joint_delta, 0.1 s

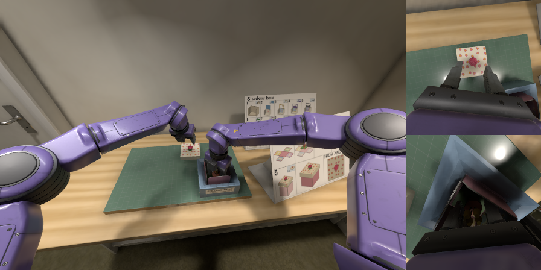R joints 130 34 49 108 96 81 83, 473 -143 52, 0 0 -100, -77 -64 0, 48. L joints 114 8 70 69 83 72 16, 637 -43 131, 42 -19 -89, -41 -91 0, 50. Torso joints 608. Base. Camera 135 -17 538, 78 -16 -60, -20 -98 0

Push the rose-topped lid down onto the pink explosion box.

R532502511491515542471500 L447478486467483455516500 B500500500
